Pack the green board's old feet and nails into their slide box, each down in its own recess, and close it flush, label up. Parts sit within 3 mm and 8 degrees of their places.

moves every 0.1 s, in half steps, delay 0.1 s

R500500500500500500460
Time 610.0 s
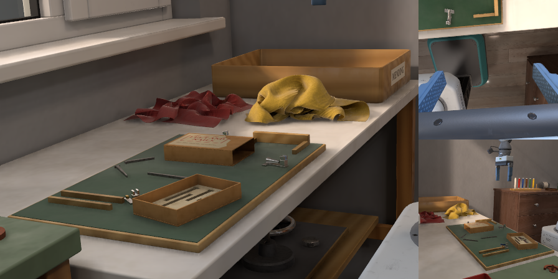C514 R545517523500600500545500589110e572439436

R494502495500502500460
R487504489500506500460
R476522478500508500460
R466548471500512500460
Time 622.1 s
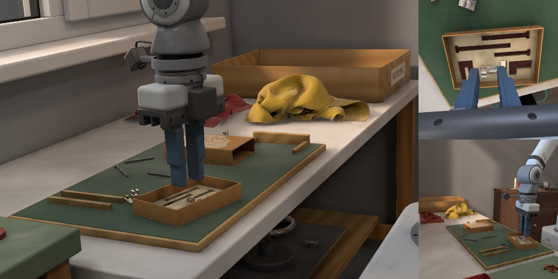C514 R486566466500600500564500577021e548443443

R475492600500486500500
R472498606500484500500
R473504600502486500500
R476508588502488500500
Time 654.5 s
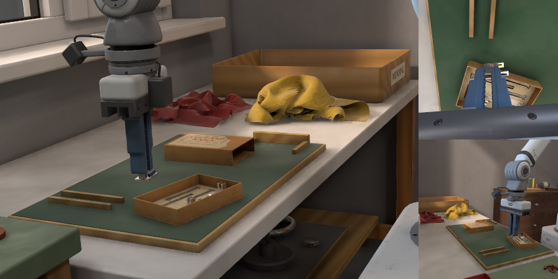C514 R473565467500600500547500588007e540445445

R518500481498602500500
R518500480498600500500
R516500479500600500500
R516502481500600500500
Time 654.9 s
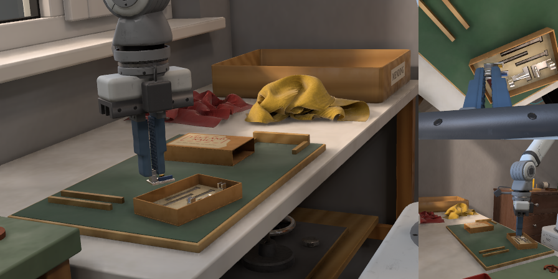C514 R477565463500600500594500533007e543444443

R516502481500602500500
R516502481500600500500
R514504483500592500500
R513504485498580500500
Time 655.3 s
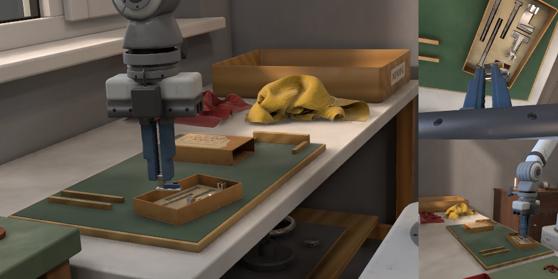C514 R480566459500600500590500456007e546443441

R511506489498562500500
R507506493500542500500
R502504496500522500500
hold
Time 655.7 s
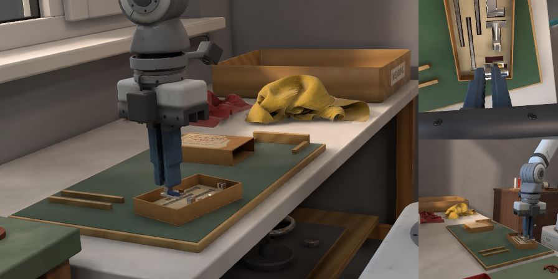C514 R482567457500600500575500434007e547443441

hold
R502514500
R500526500
R500528500
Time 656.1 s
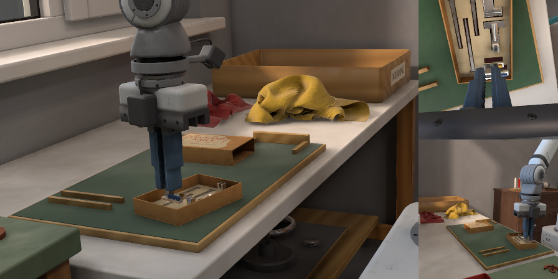C514 R482569457500600499575500434007e545443441

R500520500
R500512500
R500506500
R500504500
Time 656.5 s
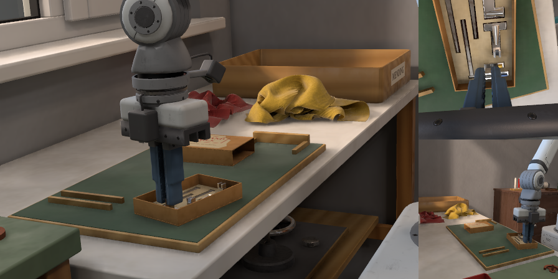C514 R482573457500600499575500434007e542444442

hold
R500500500
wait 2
R500502500
hold
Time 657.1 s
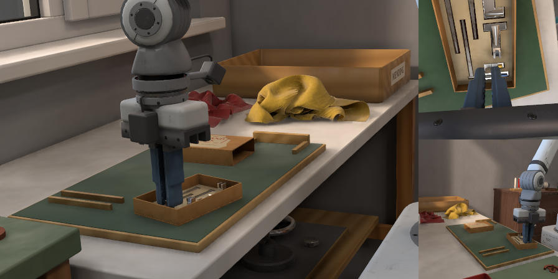C514 R482573457500600499575500434007e542444442

R500502500
R500500500502502500504
hold
R500500500500500500500
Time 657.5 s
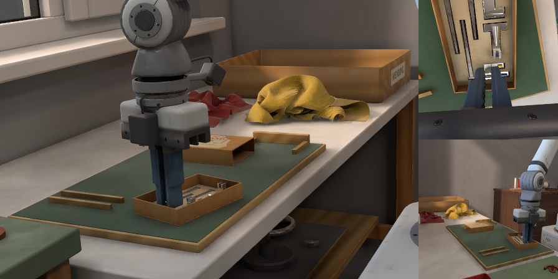C514 R482573457500600500575500434008e542444442

hold
R500498500
R500484500
R500470500500500500540
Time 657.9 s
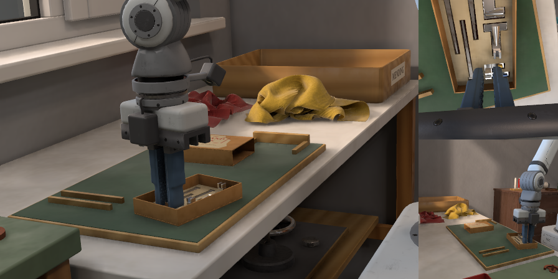C514 R482573457500600500575500434011e542444442

R500472502500500500540
R500480504500500500540
R499482508500500500540
R499480510500500500540
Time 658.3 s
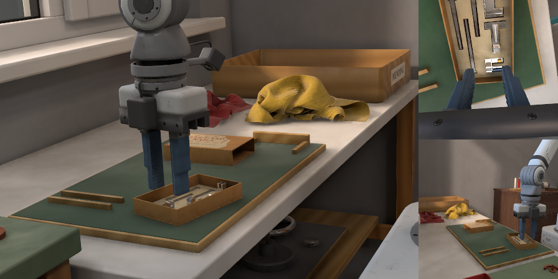C514 R482568458500600500575500434043e546443441

R499484508500500500540
R499490506500500500536
hold
hold
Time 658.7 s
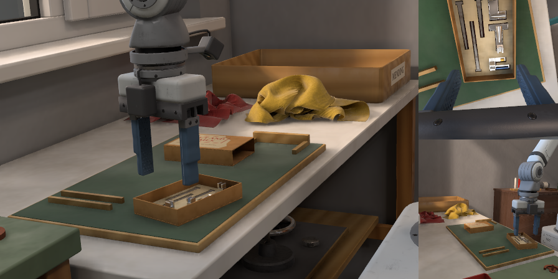C514 R482565460500600500575500434079e548443441

hold
R500498500
R500500500500500500497
R500510500
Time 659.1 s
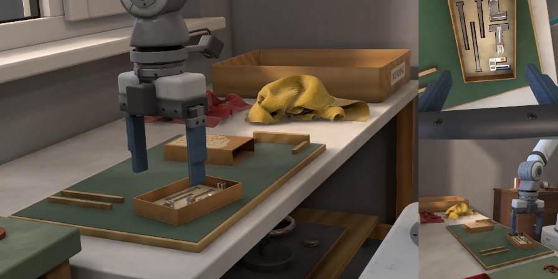C514 R482564460500600500575500434092e548443441

R500520500
R500522500500500500497
R500522500
R500526500
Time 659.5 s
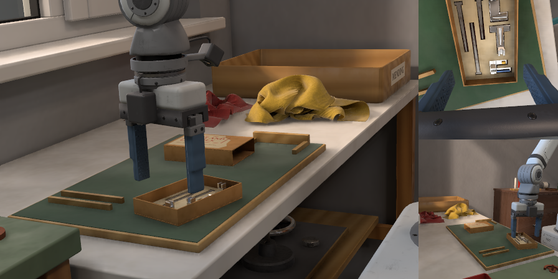C514 R481568460500600500575500434087e544444442

R500528500
R500522500
R500514500
R500508500
